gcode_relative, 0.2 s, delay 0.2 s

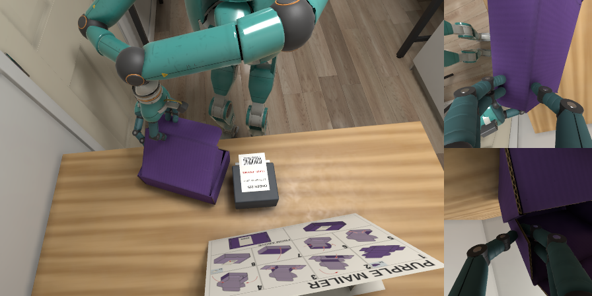R 544 -122 102, 89 33 -32, -29 94 17, 2, tips 0 -9 144, 12 9 146, -12 11 146. L 510 -60 178, -3 -1 -100, 100 -1 -3, 42, tips 0 31 146, 12 -28 146, -12 -28 147. Base. Camera 809 241 789, -40 -20 -89, -30 95 -8

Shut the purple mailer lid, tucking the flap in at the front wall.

T1 G91 G1 X-21.3 Y1.2 Z0.5 A0.0 B-1.1 C2.6 S18.8
T1 M100 (thumb) 0.0 -0.2 1.1
T1 M100 (middle) 0.0 -1.5 0.9
T2 G91 G1 X0.0 Y0.0 Z0.0 A0.0 B0.0 C0.0 S38.4
T2 M100 (thumb) 0.0 -1.2 -0.4
